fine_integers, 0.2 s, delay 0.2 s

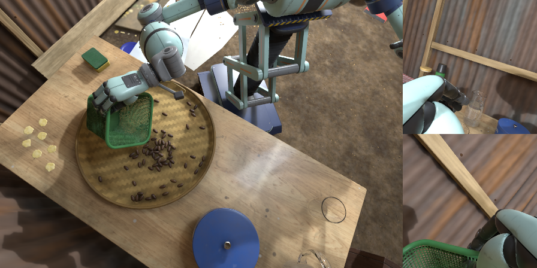R 358 -716 222, 13 -68 -72, 29 -67 69, 0, tips 16 47 123, 20 59 125, 5 59 123, -12 55 120. L 439 78 352, 13 -83 -54, -96 3 -27, 96, tips 15 12 123, 21 -106 124, 4 -106 125, -13 -107 122. Camera 635 -557 737, -29 14 -95, 24 97 7
35813,-71585,22210,23359,4121,181,0,1635,4715,12270,1950,5927,12484,494,5874,12288,-1224,5459,11975,43869,7847,35195,15379,-18384,11162,9600,1500,1196,12309,2112,-10563,12425,395,-10617,12531,-1257,-10692,12153

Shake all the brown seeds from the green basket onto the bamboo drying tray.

35822,-71572,22235,23358,4127,171,0,1290,7667,10535,1981,3191,11101,528,5746,12209,-1213,5107,11847,43870,7859,35191,15371,-18386,11173,9600,1500,1195,12310,2112,-10563,12425,395,-10617,12531,-1257,-10692,12153
